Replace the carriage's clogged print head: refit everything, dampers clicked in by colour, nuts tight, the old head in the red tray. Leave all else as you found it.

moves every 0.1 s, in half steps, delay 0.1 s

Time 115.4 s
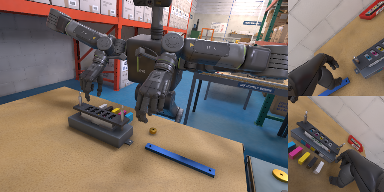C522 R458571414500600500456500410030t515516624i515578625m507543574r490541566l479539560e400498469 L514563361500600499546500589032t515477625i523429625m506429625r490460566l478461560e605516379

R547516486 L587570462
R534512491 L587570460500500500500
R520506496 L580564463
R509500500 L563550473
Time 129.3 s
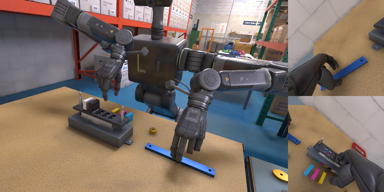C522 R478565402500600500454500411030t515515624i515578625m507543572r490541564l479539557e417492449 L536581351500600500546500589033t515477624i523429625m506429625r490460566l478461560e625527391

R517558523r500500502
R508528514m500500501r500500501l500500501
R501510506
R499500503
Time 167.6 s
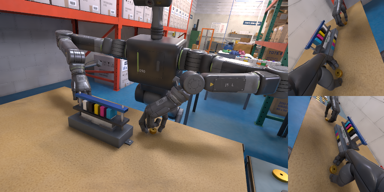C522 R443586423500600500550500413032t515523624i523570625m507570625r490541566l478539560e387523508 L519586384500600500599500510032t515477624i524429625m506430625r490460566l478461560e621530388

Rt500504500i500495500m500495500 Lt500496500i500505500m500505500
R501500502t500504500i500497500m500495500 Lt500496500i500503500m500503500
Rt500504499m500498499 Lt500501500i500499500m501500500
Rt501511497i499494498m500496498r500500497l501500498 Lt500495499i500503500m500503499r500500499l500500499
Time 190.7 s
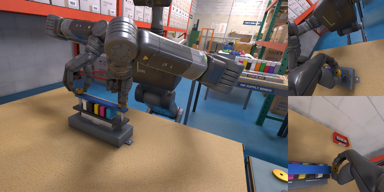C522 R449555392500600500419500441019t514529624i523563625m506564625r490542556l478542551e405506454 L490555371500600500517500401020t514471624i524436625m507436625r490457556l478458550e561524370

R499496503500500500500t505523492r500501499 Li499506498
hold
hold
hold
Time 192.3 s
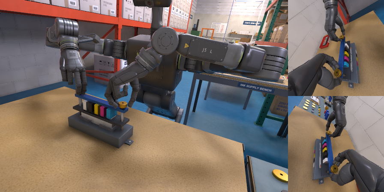C522 R448554392500600500563500422029t515525624i524569625m506568625r490541560l479540555e392522474 L491554371500600500597500523028t515475624i524432625m507431626r490460561l478460555e592512375

R502502504500398500500l501498503 L501498502500398500500l501502503e463484495
R503498501498392501500r500499504 L498496501501394502500r500500502
R503498501500386500500t500502500i500499500r500500502l500500503 L500498500501384502500t500498500i500502500m500502500r500500502l500500502
R503498501500378500500t500506500i500495500m500496500l500501502 L500496500498378501500t500495500i500507500m500506500r500500502
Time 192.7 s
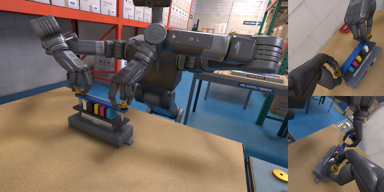C522 R449555393500600500599500484029t515525624i524569625m506569625r490540565l479538558e397528461 L490555371500600501558500581028t515475624i524432626m507431626r490460565l479462558e583508374

R501498502500378500500 L501498502499378498500t500495500l500499501
R501498502500416500500t500501500i500495500m500496501 L501496502499414498500t500497500i500502500m500502500
R503498501500470500500t500502499i500499499m500501500 L502498504499468498500t502492498i499503498m499503498r500500499
R501498502499534503500t500512496i499495498m500497498r500500499l500500499 L502498504500532500500t503483495i498507497m499507496r500500497l500500497
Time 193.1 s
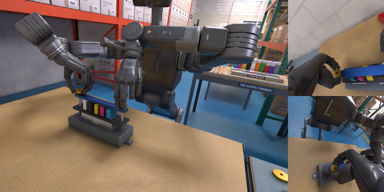C522 R449555392501600500592499539023t516527625i524565626m506565626r490540566l479539559e406529448 L490554371500600500505500600022t514473625i524436626m507435626r490460566l479461559e568503374

R502498504499582503500t501522493i499491497m500493496r500500497l500500497e455500563 L501498502502582499500t504477492i498510496m499510495l501500497e577522495
R502496504500610500500m500492497l501500497 L503498501500610500500t503478492i498511496m500510495r500500497
R501496502500616500500t503517495m500494498r500500497 L503496501500616500500t502478492m500510496r500500497l501499498
R503496501500614500500t504520494i498491498m500492498r500500497l501501497 L501496502500614500500l501500498e579544503
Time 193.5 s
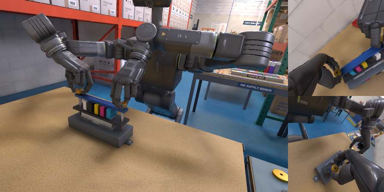C522 R448555393500600501597500476020t513530624i524564625m506565624r490540563l479539556e396529462 L490555371501600500564499577019t516470624i523436625m506436625r490460562l479461556e584510373

R503496501498608501500t505522493i498490497m500491497 L501496502500608500500r500500497l500500498
R501496502497604499500t504523492r500500497e480470556 L501498502499604503500i499512496r500500497l500500498
R501496502497602499500t504524492i498489497r500501497l500500498 L501498502501602502500
R503496501499602498500l500500498 L501498502500602500500t501479492r500499497l500499498
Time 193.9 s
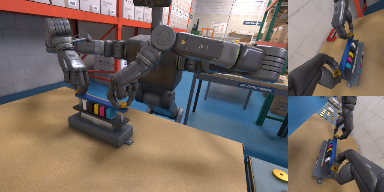C522 R448555393499600500558500418019t514530624i524564625m507564625r490540559l479540554e391524474 L491555371501600500599499517019t516470624i524436625m506436625r490460559l479460553e592517374

R503498501500604500500m499491496r500501497 L501498502500604500500
R503496501500606500500i498489496l500501499 L501498502500606500500
R503496501500610500500 L501498502500612500500i498511497r500499499l500499499
R500498500500616500500t505523492r499501499l500501499 L502496504500618500500
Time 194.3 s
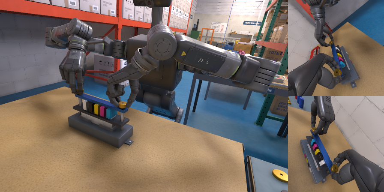C522 R449555393500600500491500400019t514530624i524564625m506564624r490541557l479541552e393518471 L490555371501600500586499448019t516470624i525436625m506436625r490459557l478459552e582524371

R500498500500622500500 L502496504500622500500
R503496501501624502500e562448405 L502498504500624500500t500479493r499499499l500499499e384500499
R501496502501596502500t502512497i499495499m500496499e556442431 L502496504500594500500t500489497i499505498m500505498r500499500
R501496502502544504500t499500500i500500501m500500501r501500500 L502496504500542500500t501500500i500499500m500500501r500501500l500501500
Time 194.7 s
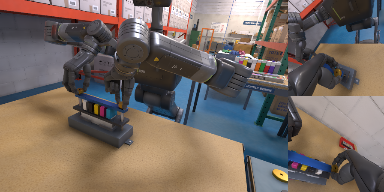C522 R449555393501600499422500437020t514529624i524564625m506564625r490542556l478541551e403509456 L490555371500600501522501402020t515471624i524437625m506436625r490458556l478458551e563526370

R501496502501482502500t500499500i500501500m500501500 L502496504497478499500t501500500m500499500r500501501l500501501
R501498502503426501500t500499500i500502500m500501500e463514554 L501498502497424499500t501501500i500498500m500498500
R499498503502392499500t501499499i500502499m500502499 L501498502497392499500t501501499i500497500m500497499
R499498503500380500500t500498500i500503500m500503500 L503498501500378500500i500497500e610492506
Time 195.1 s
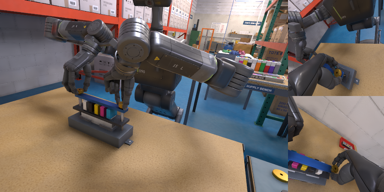C522 R449555393500600501453501412024t515527624i524566625m506566625r491542556l478541551e398510464 L490554371501600499558499419025t515474624i525434625m506434625r490459557l478459552e572526370

R499498503500380500500 L501498502501380502500m500498500
R499498503500388500500t500498500m500501500r499499501l500499501 L501498502499388503500m500499500e585470515
R500498500499394498500r499500503l501498503 L501498502499394503500t500501500r500500502l501500501e566460517
R500498500499398498500r500499503l500499505 L503498501499398503500t499501501i499499500m500499500r500499504l501503503
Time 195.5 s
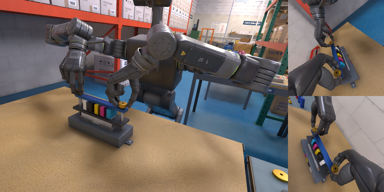C522 R449555393499600501527501404028t514525624i524568625m506568625r490541558l478540552e392518475 L491555371501600500598499482027t516474623i525432625m506432625r490459557l478459552e589521373

R500498500499398498500m501501501r500499507l500499504 L501496502499398503500r500500505l501502505
R500498500499398498500i499501500e509546466 L499496503501398502500l500500504e499454507
R501498502499398498500l500500502 L499498503500398500500l501500503e477468499
R501498502500396500500r500500502 L500498500500396500500r500500502l500500502e450486491
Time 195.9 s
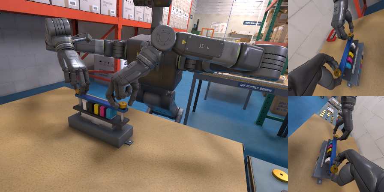C522 R449555393500600500587500450029t514524624i523569625m507569626r490540564l478539557e393526470 L491555372501600500583499556029t515475624i524431625m506431625r490459562l479461557e590513374

R501500502498388501500r500500502l501500502 L500498500500388500500r500500502
R501498502498380501500t501504500i500496500m500495500l501500503 L501496502501380502500t500496500i500504500m500503500r500501503l500500502
R501498502500378500500i500495500m500494500 L499496503498378501500m500504500
R501496502500398500500t500504500i500495500m500494500l500500501e557492419 L499496503497396499500t500496500i500504500e402462508
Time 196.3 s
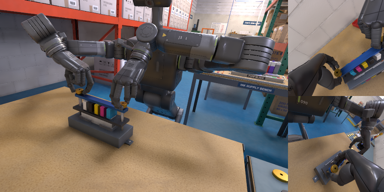C522 R449555393500600500598500517024t515527624i523566625m507566626r490540566l479539560e402529454 L490555371499600501528500596024t515473624i524434625m506434625r490460565l478461559e574509372

Rt500499500i500499500m500499499 L501498502499446498500t500501500i500504500m500504500
R501498502499508503500t500508498i500497499m500497498r500500499l500500499 L504498503500506500500t502493498i500502499m500502499
R502500504501566502500t501517495i499492497m499492496r500500497l501500497 L502500504502564499500t503483495i499506498m500505498r500500497l501500498
R501498502501604502500t502524492i499489496m499489495e447502579 L502498504501602497500t504475492i498510497m500509496e594528497
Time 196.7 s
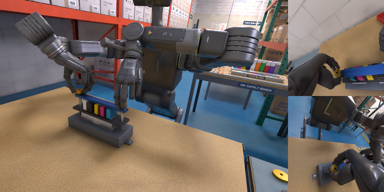C522 R449555392500600500599500514020t514528624i524564625m506564625r490540564l479539558e403529452 L490555371500600500531500595020t515471624i524436625m506436624r490460564l479461558e572507373

R501498502500618500500r500500497 L501498502499618498500t502477493i498510497r500500497l501500497
R501496502498618501500r500500497l501500497 L501496502500620500500i498511497r500500497l501500497
R501496502497612499500i498490497m500490496 L501498502501614502500m500510497r500500497
R501496502497608499500r500500497e475472563 L500498500501608502500r500500497l500500498e543538504
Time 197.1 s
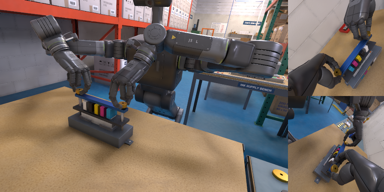C522 R449555393499600500585501448019t514529624i524563625m506563624r490540561l479539555e393527469 L491555371501600500585499553019t516470624i523435625m506436624r490460561l479461555e589515373

R501496502499604498500r500500497l500500498 L501498502501602502500t501479492i499512496r500500497l500500498
R501496502499602498500 L501498502500602500500e497526495
R501498502500602500500 L501498502500604500500m499510496r500499498l500499498
R501496502500604500500t504522493r500501498l500501498 L499498503498606501500
